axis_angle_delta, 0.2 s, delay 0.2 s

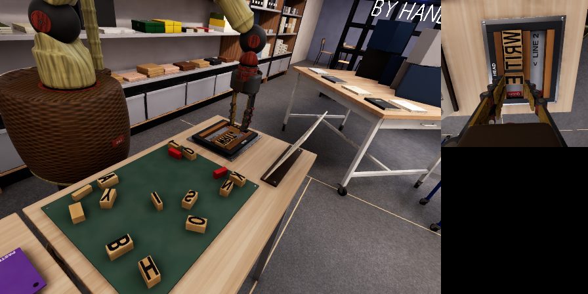R 614 165 64, 1 0 -100, -96 28 0, 41. Base. Camera 745 -567 411, -21 82 -53, 94 32 12

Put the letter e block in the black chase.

position: 0.0 -0.1 -0.2; rotation: 0.76 0.26 -0.60 0.1; gripper: 3.7
base: 0.0 0.0 0.0
